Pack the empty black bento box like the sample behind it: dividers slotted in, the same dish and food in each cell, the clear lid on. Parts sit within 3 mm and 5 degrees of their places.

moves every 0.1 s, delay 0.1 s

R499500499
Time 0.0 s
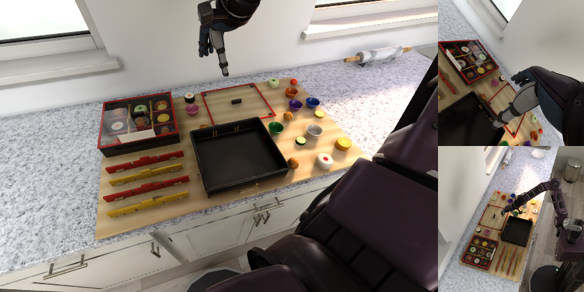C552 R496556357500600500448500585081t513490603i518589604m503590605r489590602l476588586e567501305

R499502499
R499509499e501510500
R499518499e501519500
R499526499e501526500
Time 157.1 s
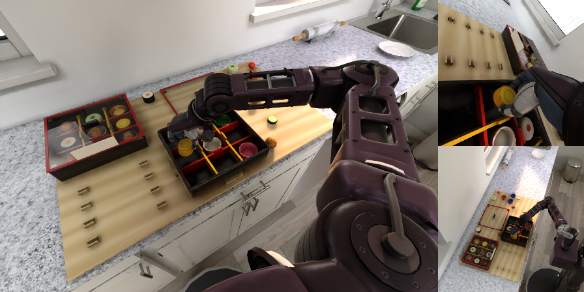C552 R475603335500600500403500523024t513513605i513564605m505536557r492534551l482533547e564553326

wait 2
R499500499
hold
R499503499
R500510499e500499501
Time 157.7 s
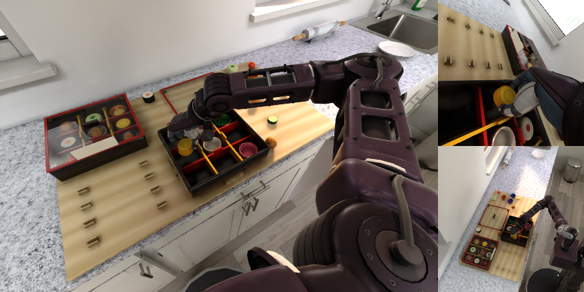C552 R475603335500600500403500523024t513514605i513564605m505536557r492534551l482533547e564550327

R500518499e499502501
R500522499e497505501
R500523498
R500519498
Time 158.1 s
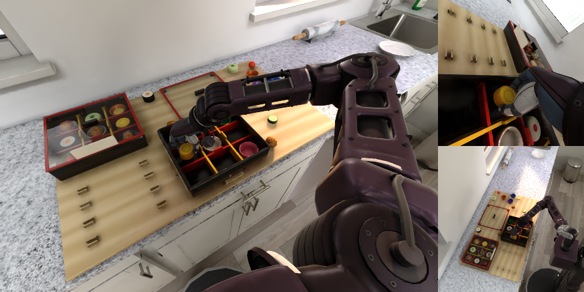C552 R476609335501600500403500523024t513514605i513564605m505537557r492534551l482533547e563550327

R499514499
R499509499
R499506499
hold
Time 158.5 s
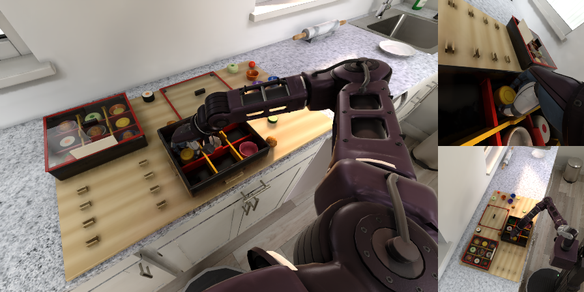C552 R475615335500600500403500523024t513514605i513563605m505536557r492534551l482533547e562553327

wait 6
R500500499
hold
hold
hold
Rt499502500i500498500
Rt500499500i500500501
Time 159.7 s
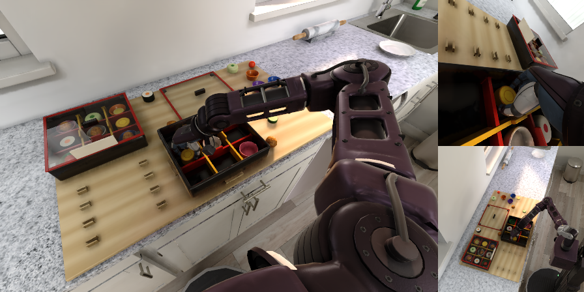C552 R476615335500600500403500523024t513514605i513563605m505536557r492534551l482533547e562553327

Rt500498500i500502500
Rt500496500i500504500
Rt500493500i500507500m500500501r500500501l500500501
Rt500495500i500506500m500500503r500500502
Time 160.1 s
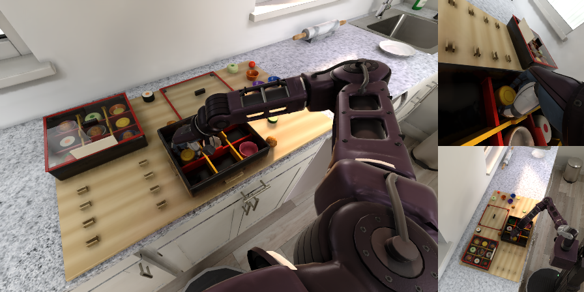C552 R476615335500600500403500523029t513511605i513567605m505536557r492534551l482533547e562553327

Rm500500504r500499503l500500501
Rl500500501
R500495499m500500502r500500502l500500501
R500486499l500500501
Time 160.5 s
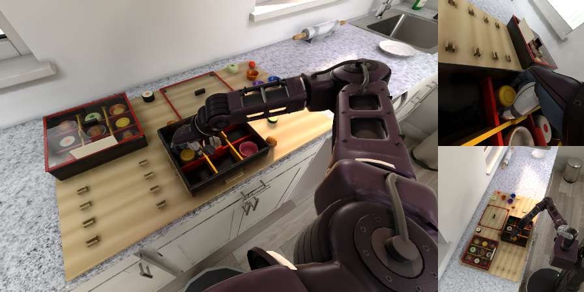C552 R476615335500600500403500523035t513507605i513572605m505536561r492533554l482533548e562553327

R500476499m500500501r500500501l500500501
R499468498r500500501
R507467500500502500500l501500501
R521469504500505500500
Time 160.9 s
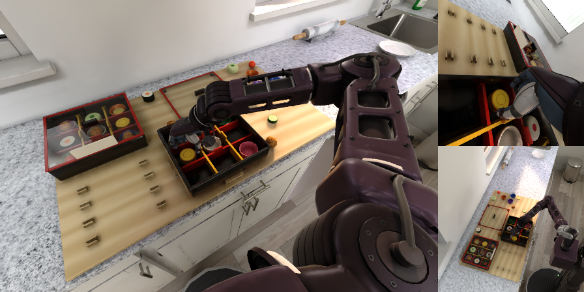C552 R476606335500600500403500523035t513506605i513572605m505536562r492534555l482533549e564550327

R538475508500507500500
R550485510500507500500
R557492511500505500500
R558497511500504500500
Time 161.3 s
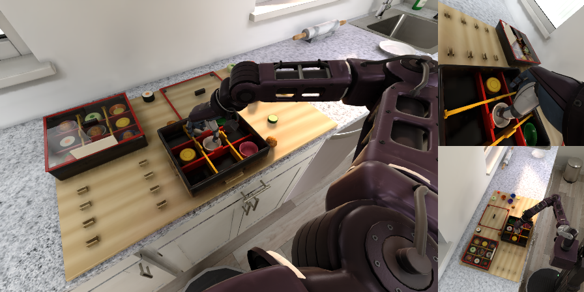C552 R491598338500600500405500531035t513506605i513572605m505536562r492534555l482533550e576548320

R558498511500504500500
R558500512500504499500
R558500512500504499500
R559500512500504499500
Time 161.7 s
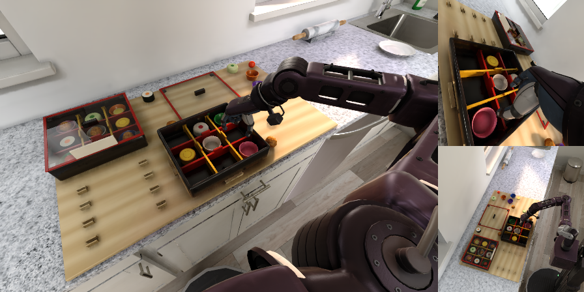C551 R514597343500600500407500536035t513506605i513572605m505536562r492534555l482533550e592550304

R557501512500505500500
R554504512500505500500e515507469
R542510509500505500500
R526515506
